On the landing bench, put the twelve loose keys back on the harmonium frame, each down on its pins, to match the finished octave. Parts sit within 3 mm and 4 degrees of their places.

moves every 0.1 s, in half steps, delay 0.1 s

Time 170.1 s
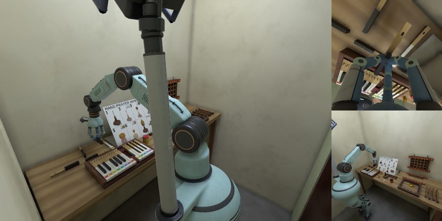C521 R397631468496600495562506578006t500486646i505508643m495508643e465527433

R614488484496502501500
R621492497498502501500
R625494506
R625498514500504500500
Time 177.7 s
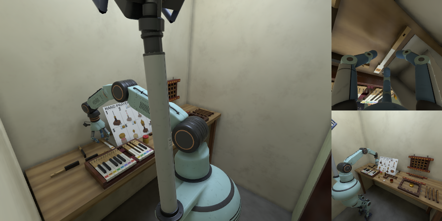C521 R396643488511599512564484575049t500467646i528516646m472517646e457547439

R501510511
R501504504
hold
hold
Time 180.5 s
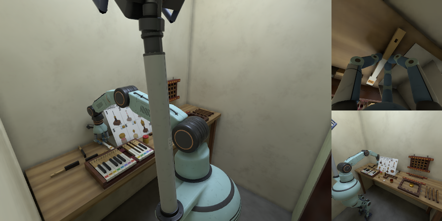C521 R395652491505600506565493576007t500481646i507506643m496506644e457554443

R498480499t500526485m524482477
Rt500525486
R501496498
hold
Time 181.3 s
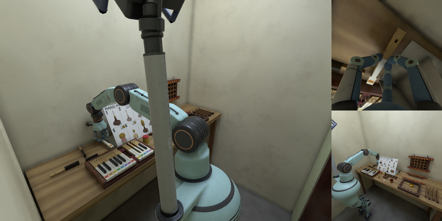C521 R395646490505600506565493576006t500482646i507506642m497506644e458551442

R486452445497502503500
R485454413495502505500
R493460393494502507500
R517468395494502507500
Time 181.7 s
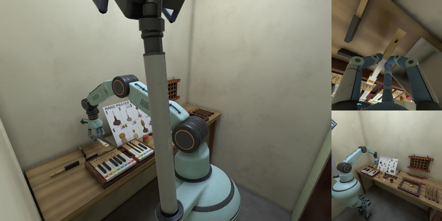C521 R392637476501600503566497575006t500482646i507506642m497506644e459539436

R547474407492502506500
R578480432493504504500
R599486454495504503500
R615492472497504503500
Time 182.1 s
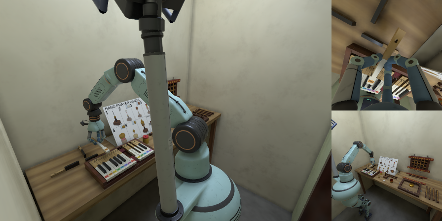C521 R401632459497600500568502574006t500482646i507506642m497506644e467520427

R621496486498504501500
R625502496498504499500
R620510500
R605520503501502498500
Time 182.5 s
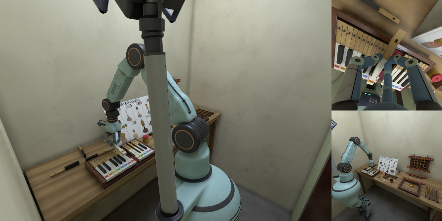C521 R430631455495600499570504571006t500482646i507506642m497506644e481505425

R580530504502502499500
R547532504
R516526500
R504516501
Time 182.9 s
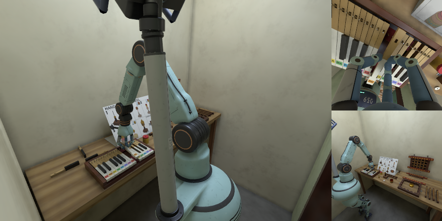C521 R445638456495600500571503571006t500482646i507506642m497506644e487503427

hold
R500500500
hold
hold
R499502498500502500500
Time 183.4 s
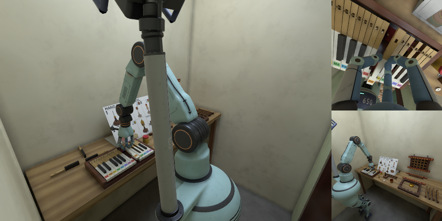C521 R445639456495600500571503571006t500482646i507506642m497506644e486504427

R499504496
hold
R501504498
R500502500498500499500
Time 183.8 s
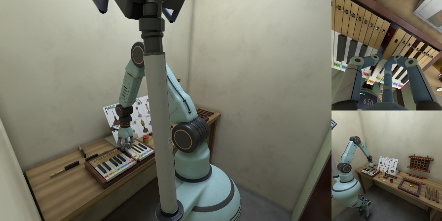C521 R445639456495600500571503570006t500482646i507506642m497506644e485504427

hold
R500500500
hold
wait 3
R500502500502500501500
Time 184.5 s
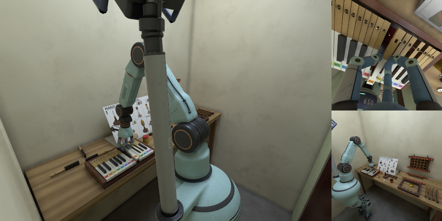C521 R445640456496600500571503570006t500482646i507506642m497506644e485504428

R500504500
R500506500
R500508500
R500512500
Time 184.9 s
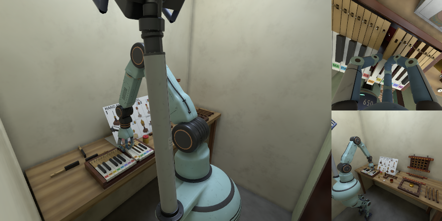C521 R445641456495600500571503570006t500482646i507506642m497506644e485504428

R500512500
R500510500
R500508500
R500506500
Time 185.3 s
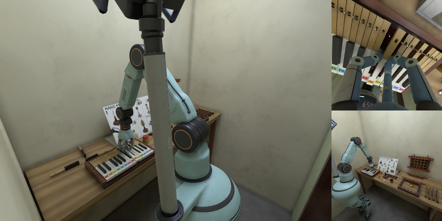C521 R445643456495600500571503570006t500482646i507506642m497506644e483506429

hold
hold
hold
R500498500t500513494i488492492m513490490
Rt500501500i499500500m501500500
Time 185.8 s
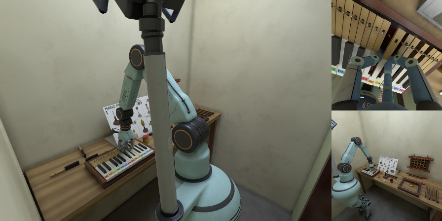C521 R445644456495600500571503570006t500482646i507506642m497506644e483506429

Rt500498500i502501500m498501500
Rt500496500i503502500m497502500
R500498500t500490499i510505501m486507500
R500496500t500483500i516508503m480509502
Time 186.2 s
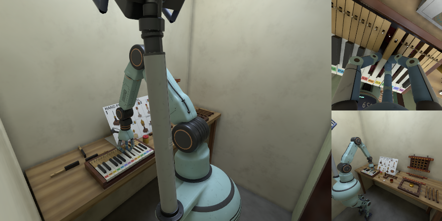C521 R445643456495600500571503570012t500478646i509507643m494507645e483506429

R500494500t500489500i516508503m481508502
R500490500t500496500i512506502m487505501
R500486500t500502500m493502500
R500484500
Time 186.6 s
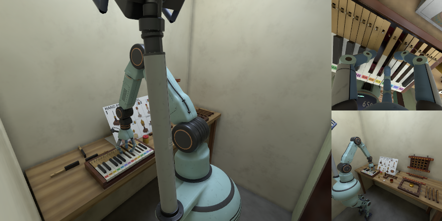C521 R445642456495600501571503570046t500465646i525515646m475516646e484505429

R500486500i502501501
R500488500i501500501
hold
hold
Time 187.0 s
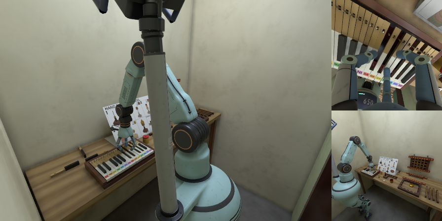C521 R445639456495600501571503570049t500467646i528517646m472517646e486503427

R500500500
hold
R500498500
R498490501
R489480501
R467476508
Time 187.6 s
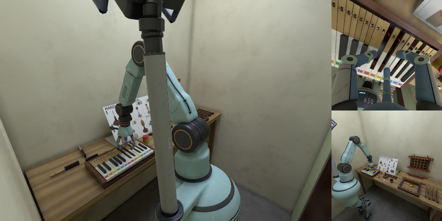C521 R445637456495600500571503570049t500467646i528516647m472517646e486503427

R440478517498500499500
R411486522499500498500
R395494522499502498500
R387500520
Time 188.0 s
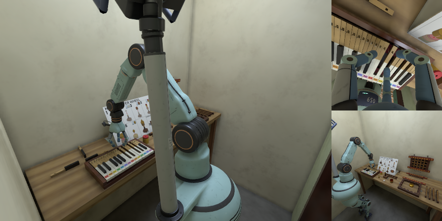C521 R430633459497600499571503570049t500467646i528516647m472517646e482506427

R388504518500502500500
R389506514501502498500
R390508510501502498500
R391512506
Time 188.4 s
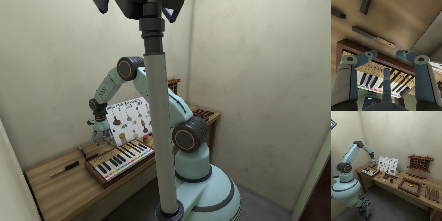C521 R405634462499600499572502569049t500467646i528516647m472517646e469518429

R396514504502502501500
R404514502502504501500
R411518499502504501500
R428522498502502501500
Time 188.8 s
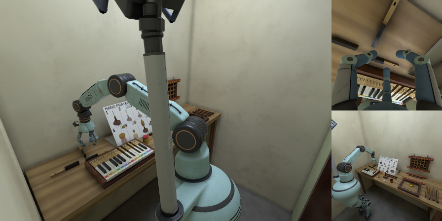C521 R383637463500600499574501567049t500467646i528516647m472517646e456537430

R449524499502502501500
R471524499
R488522499
R496512501
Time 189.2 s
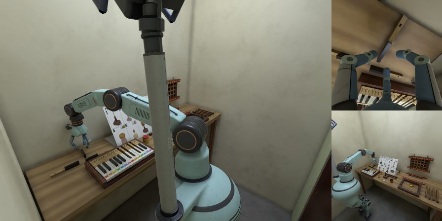C521 R374642462501600499575500567049t500467646i528516647m472517646e450553429

hold
hold
hold
hold
R500514500t500504501i495497500m503498501
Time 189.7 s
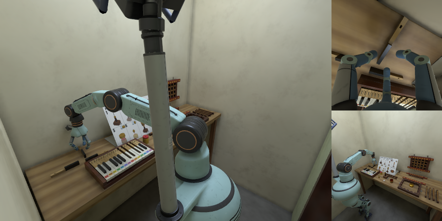C521 R373643462500600500575500567049t500467646i528516647m472517646e449554429

R498528499502502501500
R498532499t500504500m504498500
R498530499t500506500i495497500m505497500
R499522502t500506500i495497500m505497500
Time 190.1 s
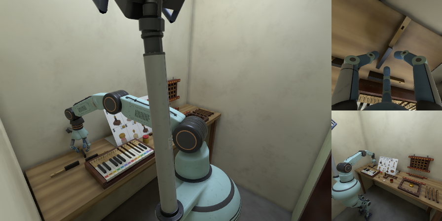C521 R373647462500600500575500566042t500471647i524514647m474515647e449557429

R500516500t500505500m504497500
R500506500t500506500i495497500m505497500
Rt500506500i495497500m505497500
Rt500505500i495497500m505497500
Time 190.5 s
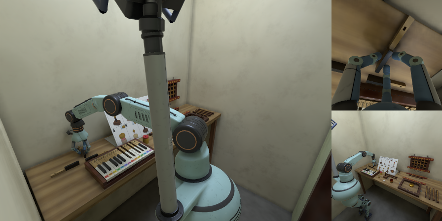C521 R373651462500600501575500566027t500479647i518511647m480511647e448560429

Rt500506500i495497500m505497500
Rt500506500i495497500m505497500
Rt500503500i495497500m505497500
Rt500500499i500499499m505497499
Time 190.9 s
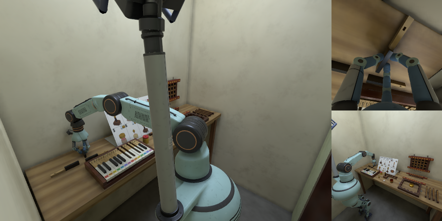C521 R373651462500600501575500566017t500484647i514508647m485509647e448559430

Rm506496499
Rm506496499
Rm503498500
R500498500t500512495i487493494m511493493
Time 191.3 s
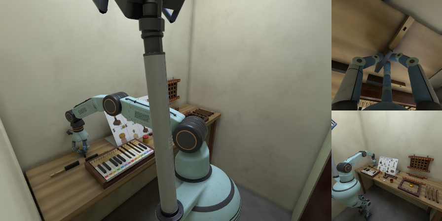C521 R373651462500600501575500566014t500482647i513508646m490507647e448559430

R500494500t500522489i476486484m521486483
R500486500t500528483i470482476m528481474
R500480500i477483480m523481477
R500478500i476483479m525482477
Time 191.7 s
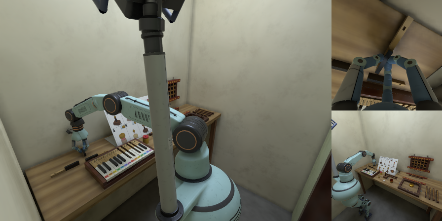C521 R373649462500600501575500566005t500485646i506506644m495506645e448558429

R500480500
R500488500
Rt500525485
hold
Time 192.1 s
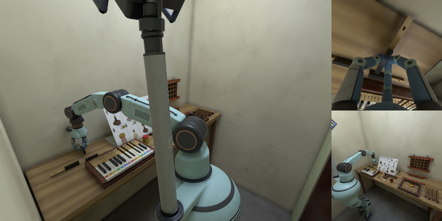C521 R373645462500600501575500566005t500485646i506506644m495507644e449556429

hold
R502500501499500502500
R506498502501500504500
R514494504505498512500
R519488505508498519500
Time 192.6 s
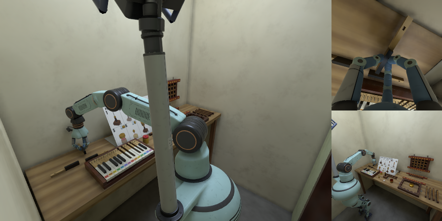C521 R374645462497600501575501566005t500485646i506506644m496507644e450554429

R529480508512496526500
R539474510515496531500
R550462515518496536500
R557454519520498541500
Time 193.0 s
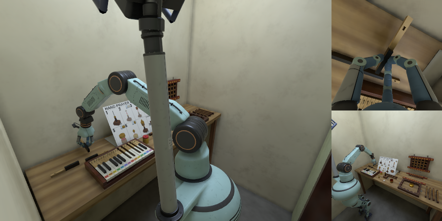C521 R380640465476597511572510568005t500485646i506506644m496507644e458533429

R566444524525498540500
R570438525527498538500
R570436525528500534500
R571436527529502530500
